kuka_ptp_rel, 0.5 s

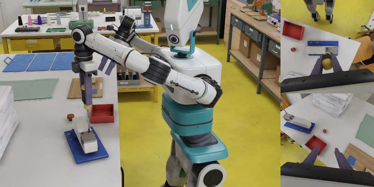R joints 106 64 -58 132 -80 99 53, 389 -216 201, 52 16 -84, 29 -96 0, 66. L joints 123 22 -98 63 -65 107 -122, 521 160 220, 1 0 -100, -26 97 -1, 29. Torso joints 396. Base. Camera 646 1449 791, -23 -89 -39, -97 26 -1

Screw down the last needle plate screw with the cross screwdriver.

R: PTP_REL {A1 0.04, A2 0.05, A3 0.04, A4 0.07, A5 0.06, A6 0.01, A7 0.04}
L: PTP_REL {A1 1.32, A2 -0.97, A3 -1.18, A4 -1.68, A5 1.24, A6 0.47, A7 15.42}
L: GRIP(10.0)
